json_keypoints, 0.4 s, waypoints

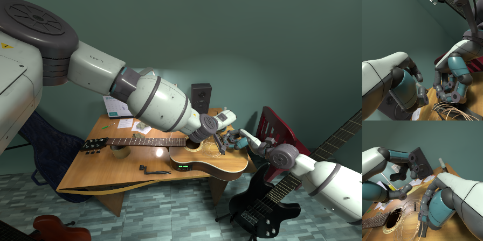R 655 -271 111, 23 86 -45, 96 -27 -3, 0, tips 25 50 133, 29 63 135, 9 56 79. L 692 -277 180, 46 -29 -84, -43 75 -50, 5, tips 24 -40 133, 27 -76 135, 8 -54 93. Base. Head -6 40. Camera 226 -9 636, 76 -8 -65, -10 -99 0
{"right": {"points": [627.1, -374.2, 166.1, 644.9, -268.2, 111.8, 664.2, -273.6, 111.2], "thumb": [25.0, 49.8, 133.1], "index": [28.6, 63.3, 134.5], "middle": [8.6, 55.7, 78.6]}, "left": {"points": [636.9, -242.2, 280.8, 687.2, -268.1, 174.2, 697.8, -286.6, 186.6], "thumb": [24.1, -40.2, 133.5], "index": [26.7, -76.3, 135.4], "middle": [8.4, -54.2, 93.2]}, "base": [0.0, 0.0, 0.000], "head": [-0.100, 0.700]}

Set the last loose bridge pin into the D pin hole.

{"right": {"points": [619.9, -390.8, 175.3, 636.8, -284.5, 121.3, 656.1, -289.7, 120.7], "thumb": [26.0, 61.9, 126.1], "index": [30.6, 53.3, 128.5], "middle": [8.6, 55.8, 78.5]}, "left": {"points": [636.6, -242.4, 281.4, 686.5, -268.5, 174.7, 697.1, -287.3, 187.2], "thumb": [24.1, -40.9, 132.8], "index": [26.6, -76.4, 135.5], "middle": [8.2, -54.1, 93.4]}, "base": [-0.3, -0.2, -0.001], "head": [-0.113, 0.700]}
